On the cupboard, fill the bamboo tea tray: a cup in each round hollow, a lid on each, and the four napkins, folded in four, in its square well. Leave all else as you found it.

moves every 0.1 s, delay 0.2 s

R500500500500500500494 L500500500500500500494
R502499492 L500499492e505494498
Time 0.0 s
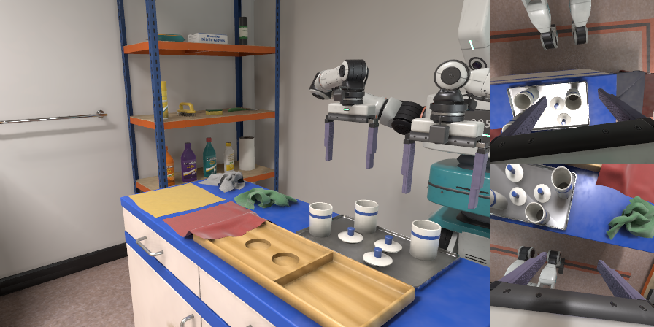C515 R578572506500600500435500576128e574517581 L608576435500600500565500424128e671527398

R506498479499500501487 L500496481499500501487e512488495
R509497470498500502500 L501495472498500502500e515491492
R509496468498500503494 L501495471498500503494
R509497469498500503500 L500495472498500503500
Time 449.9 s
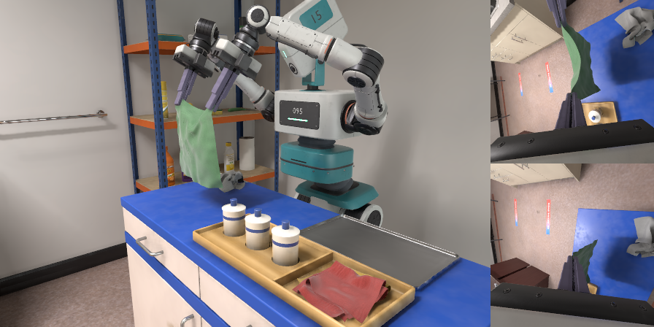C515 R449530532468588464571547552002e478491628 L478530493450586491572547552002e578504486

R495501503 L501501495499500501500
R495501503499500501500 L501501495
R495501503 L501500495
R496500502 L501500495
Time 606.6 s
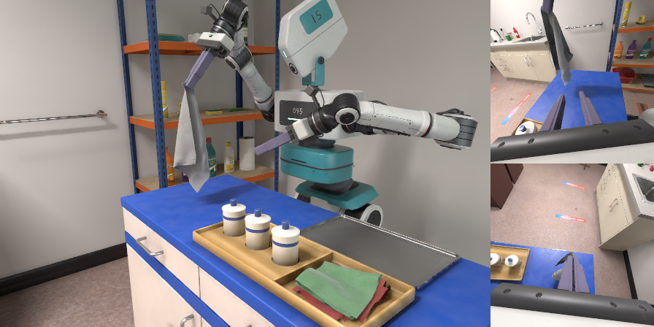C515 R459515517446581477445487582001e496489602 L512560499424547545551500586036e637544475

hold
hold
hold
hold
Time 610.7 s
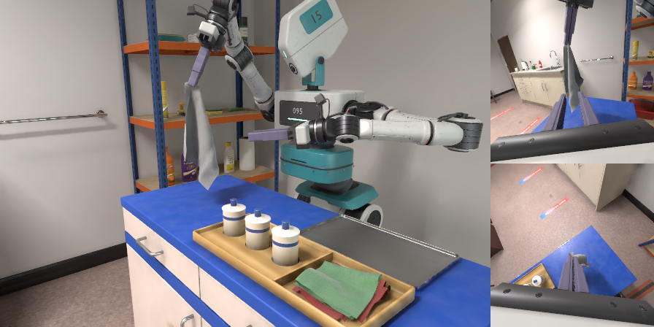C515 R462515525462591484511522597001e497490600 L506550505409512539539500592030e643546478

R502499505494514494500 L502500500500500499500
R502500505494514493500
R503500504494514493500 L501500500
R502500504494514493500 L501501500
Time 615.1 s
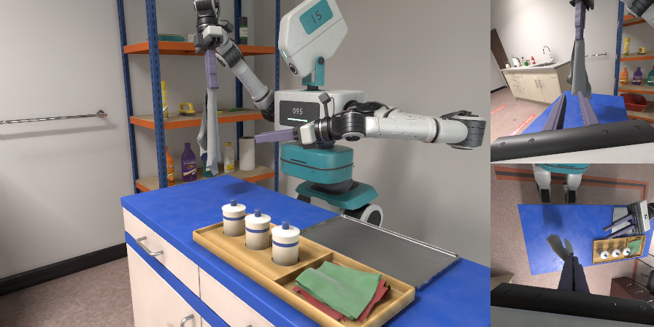C515 R476517539507597477543476413001e487487619 L511552507412518544545499589030e646545479

hold
hold
hold
hold
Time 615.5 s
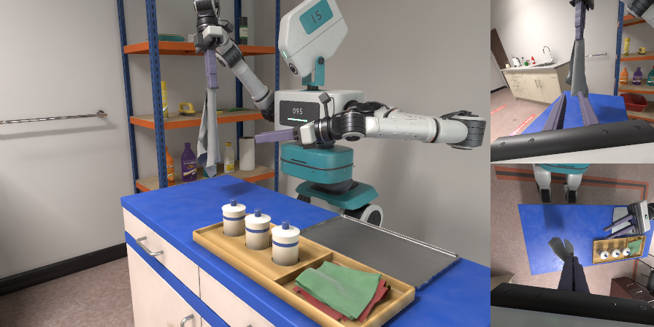C515 R476517539507597477544476413001e487487619 L511552507412518544545499589030e646545479

hold
hold
hold
hold
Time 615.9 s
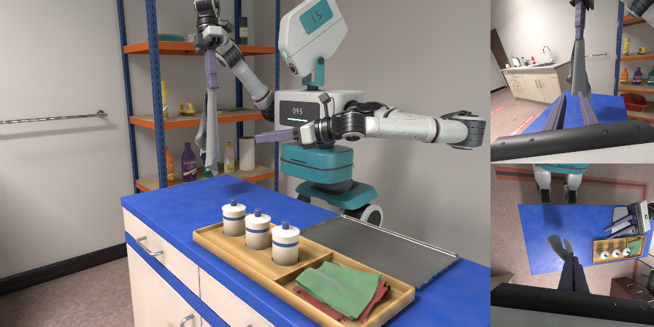C515 R476517539507597477544476413001e487487619 L511552507412518544545499589030e646545479

hold
hold
hold
hold
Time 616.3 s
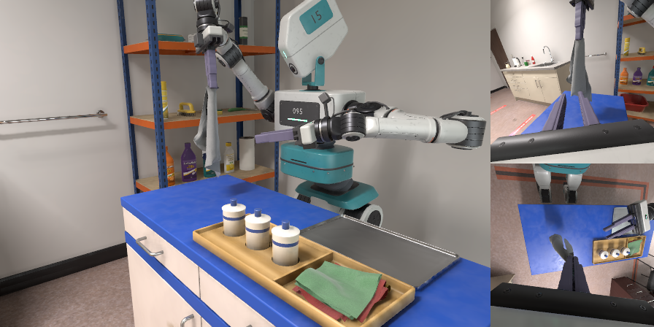C515 R476517539507597477544476413001e487487619 L511552507412518544545499589030e646545479

hold
hold
hold
hold
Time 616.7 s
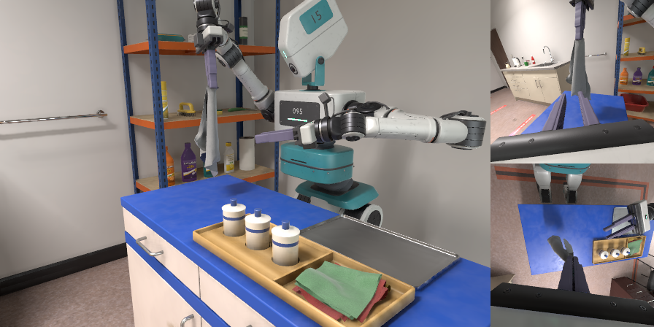C515 R476517539507597477544476413001e487487619 L512552507412518544545499589030e646545479

hold
hold
hold
hold
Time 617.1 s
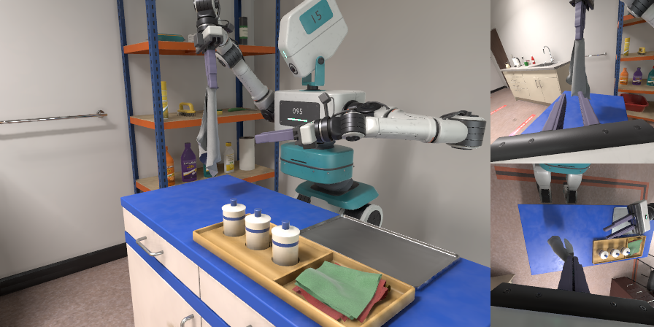C515 R476517539507597477544476413001e487487619 L512552507412518544545499589030e646545479

hold
hold
hold
hold
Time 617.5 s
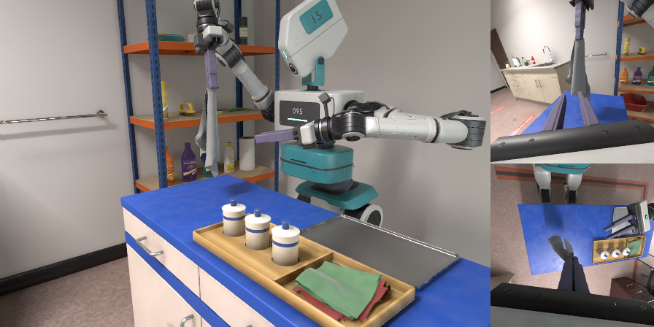C515 R476517539507597477544476413001e487487619 L512552507412518544545499589030e646545479

hold
hold
R500500500500499500500
R501500501500495500500 L500500499499501500500
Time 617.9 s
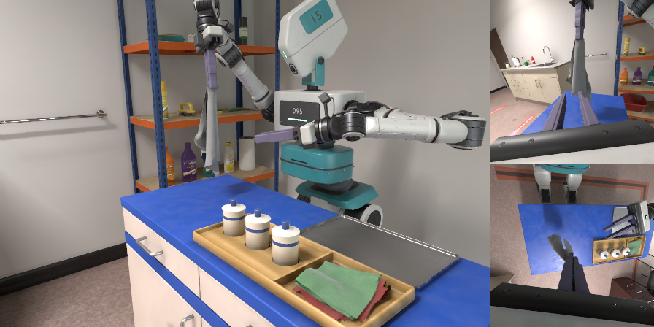C515 R476517539507597477544476413001e487487619 L512552507412518544545499589030e646545479

R501500502500490501500 L499500499499502500500
R501500502499488501500 L498500499500503500500
R501500502500488500500 L498500500500503500500
R501501503500487500500 L498501500499502499500
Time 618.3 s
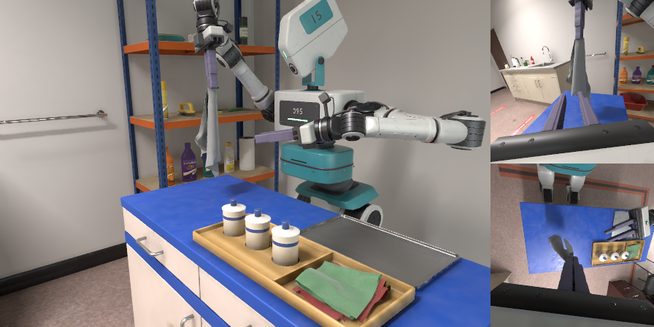C515 R477517539508597478551477417001e487487619 L511552506413518545546500589030e645545479

R501501502500487501500 L498501499499502499500
R501500502500487501500 L498500499499503500500
R501500502500487501500 L498500499500503500500
R501501502500487501500 L498501500500503499500
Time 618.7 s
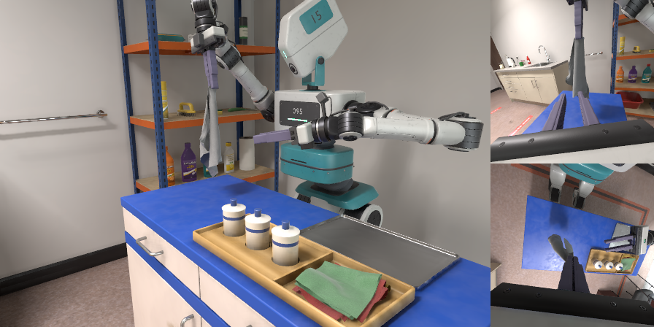C515 R477517540511597479566477428001e485489618 L510552506415519549550500587030e643546478

R501500502500487500500
R501500502500487500500 L499500499499502499500
R501501502500488501500 L498501499499503500500
R501501502500488501500 L497500499500503500500
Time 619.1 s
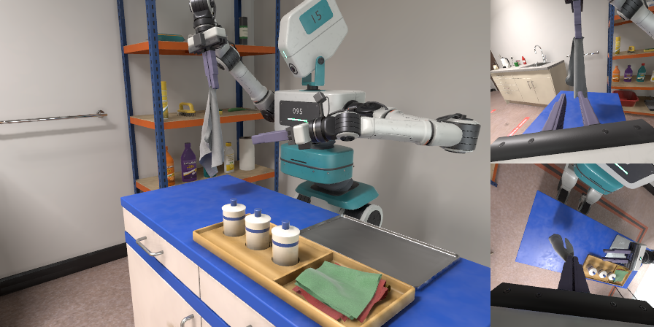C515 R478517541514597482579477443001e485490616 L510552506417520552553500585030e640547476

R501500502500487501500 L498500500500502499500
R501500502500487501500 L499500499499502499500
R502501502499487500500 L498501500499503500500
R502501502500487500500 L498501500500503500500
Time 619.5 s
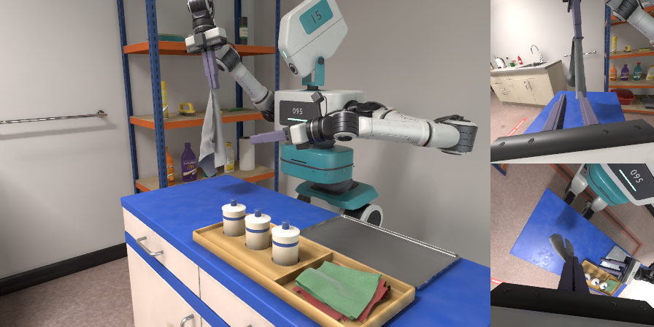C515 R478518542516597485589478459001e485491614 L509553506419521555556500583030e638547475

R501500503500488501500 L498501499500503499500
R501500502500488501500e503498498 L498500499
R501500503500487501500 L498500499499502500500
R501500502500487501500e507496497 L499501500499503500500
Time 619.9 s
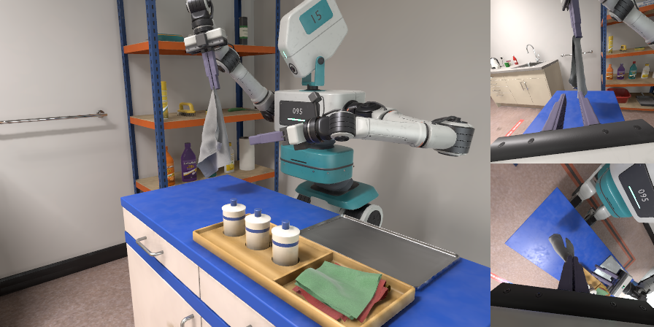C515 R479518543518597487595479477001e485492612 L508553505422522559560500580030e635548474

R501501502500487501500e509494498 L498501499500503499500
R501500502500487500500e511494498 L498500499500503499500
R501500502500488500500e511494497 L498500500
R501500502500488501500e510494497 L498500500499502500500
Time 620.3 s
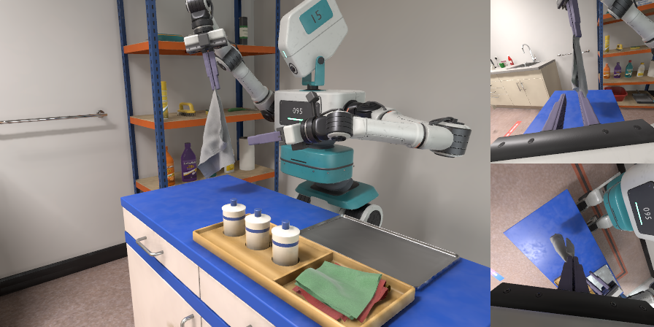C515 R479518544519598491598480496001e487490611 L507553505424523561563500578030e632549473

R501500502499488501500e510494498 L498501499499503499500
hold
R500500500500498500500
hold
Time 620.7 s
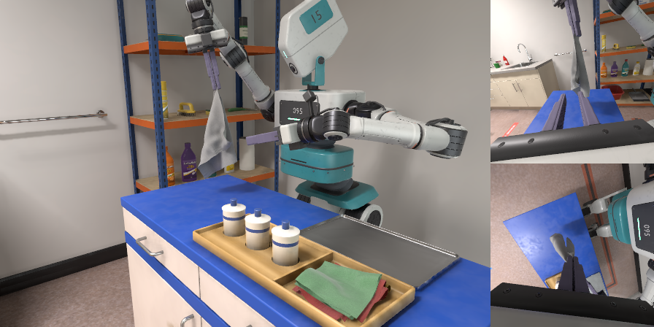C515 R479518545520598494597481514001e492487610 L506553505427524564566501575030e629549472

hold
hold
hold
hold
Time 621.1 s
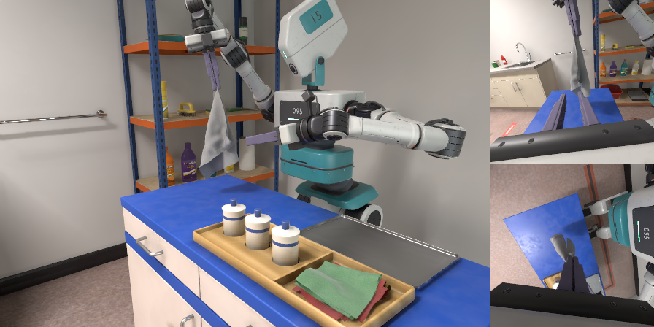C515 R479518545520598495597481516001e493487609 L506553505427525564566500575030e629549472

hold
hold
hold
hold
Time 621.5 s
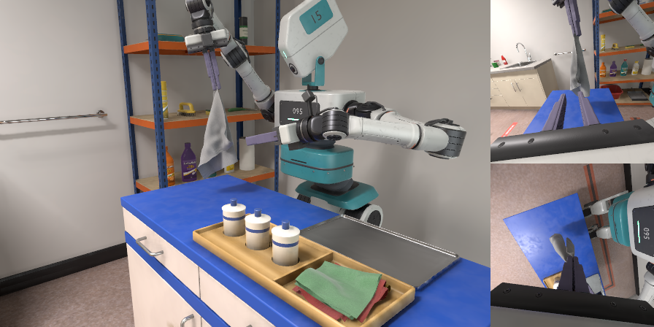C515 R480518545520598495597481516001e492487609 L506553505427525564566500575030e629549472

hold
hold
hold
hold
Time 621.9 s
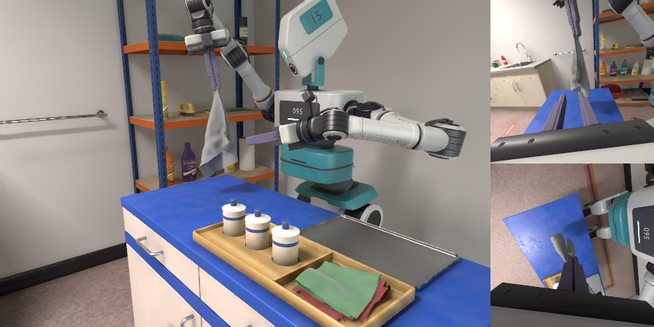C515 R479518545520598495597481516001e492487609 L506553505427525564566500575030e629549472

hold
hold
hold
hold
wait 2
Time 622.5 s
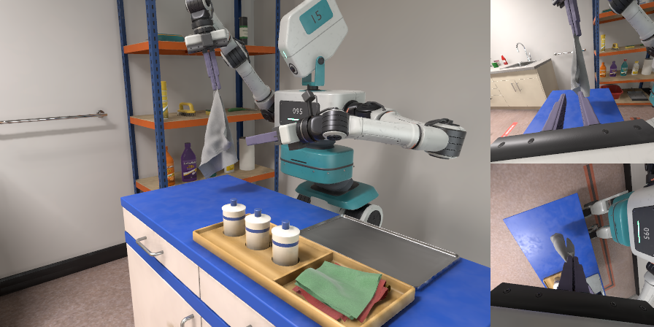C515 R479518545520598495597481516001e492487609 L506553505427525564566500575030e629549472

hold
hold
hold
hold
hold
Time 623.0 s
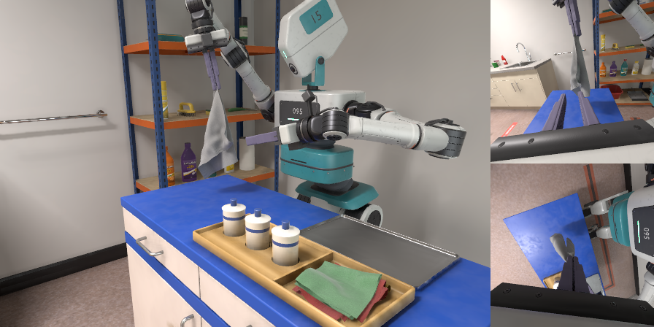C515 R479518545520598495597481516001e492487609 L506553505427525564566500575030e629549472

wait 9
L496500512502495497500
L492500524503490494500
L490500527503488492500
L490500524503488492500e499487499
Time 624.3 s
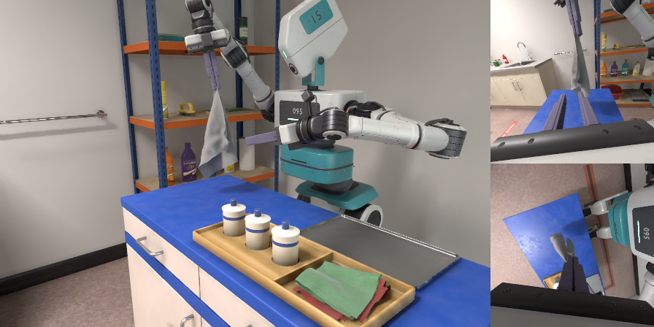C515 R479518545520598495597481516001e492487609 L506553507426525562564498577030e629549472

L490500522504488492500e495485498
Re501500500 L490500521504488492500e491485497
L489501518504488492500e486484497
L489500515503489493500
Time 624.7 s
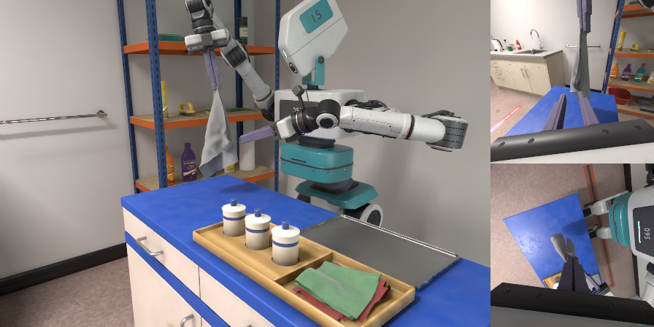C515 R480518545520598495597481516001e492486610 L501553518419532550548488587030e629544472

L489500513502493496500
L489502511
L488504509
L487505508
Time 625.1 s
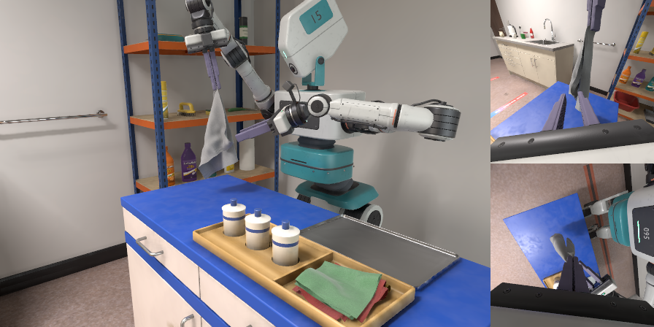C515 R480518545520598495597481516001e493487609 L496553525416538539534481592030e622537471

L487506507
L486507504
L486508502
L487508501
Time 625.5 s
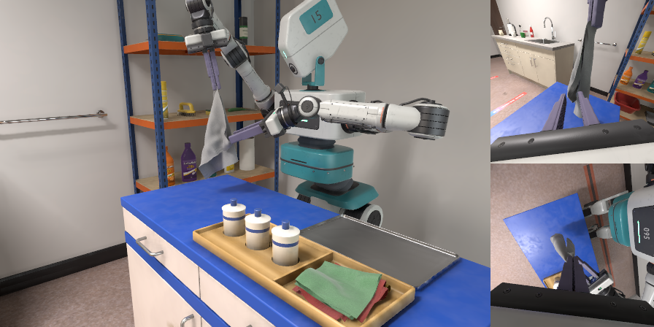C515 R479518545520598495597481516001e493487609 L491556529416538539534480592030e615537470

L492505500
hold
hold
hold
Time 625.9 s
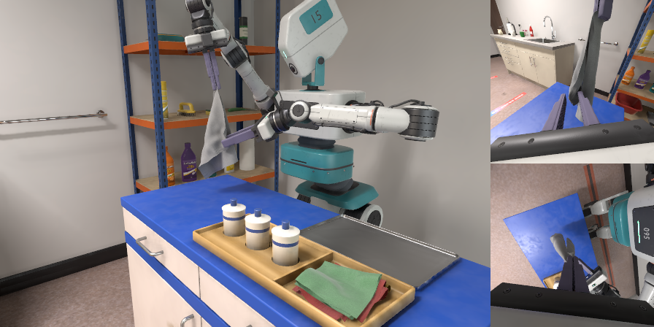C515 R479518545520598495597481516001e493487609 L486559530416538539534480592030e609537469

hold
hold
hold
hold
hold
L500500500500500500470
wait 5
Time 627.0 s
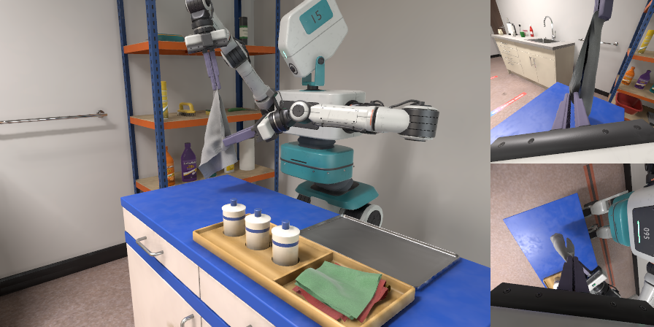C515 R479518545520598495597481516001e493487609 L486559529416538539534480592002e609537469

hold
hold
hold
hold
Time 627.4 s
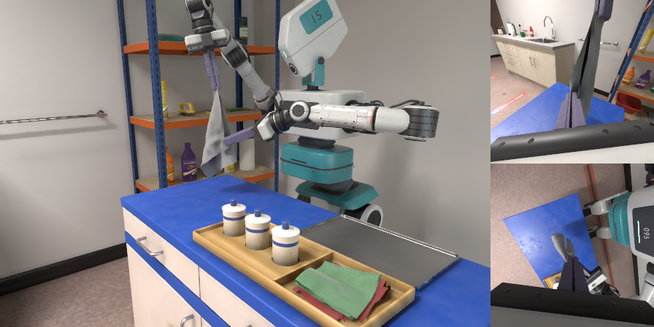C515 R479518545520598495597481516001e493487609 L486559529416538539534480592002e609537469

hold
hold
R497501500498498502500 L502495496496501498500
R493502499497496504500 L504490493491503496500
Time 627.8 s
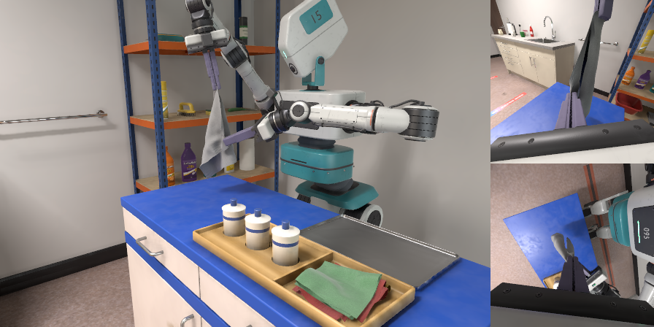C515 R479518545520598495597481516001e493487609 L486559529416538539534480592002e609537469

R491502499496495504500 L504488493489504495500e497483502
R491503498496495504500 L503489493489504495500
R491503497495496504500 L502489491489503495500
R491502497495496505500 L502489491489503495500
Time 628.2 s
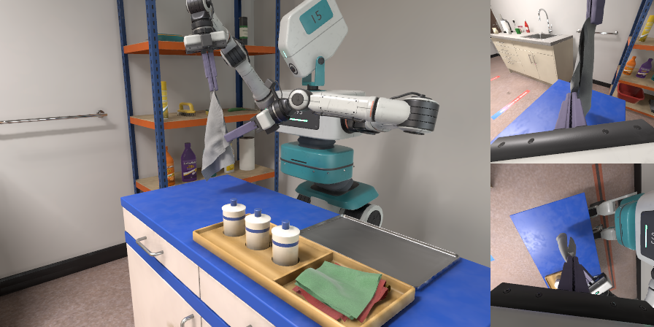C515 R477519544515598491597487522001e492486612 L487555527420547537537490592002e609533470

R491503497496496505500 L501489491489503495500
R491503497496495504500 L501489490489503496500
R490503497496495504500 L500489490489504496500
R490503497496496504500 L500489490489504495500
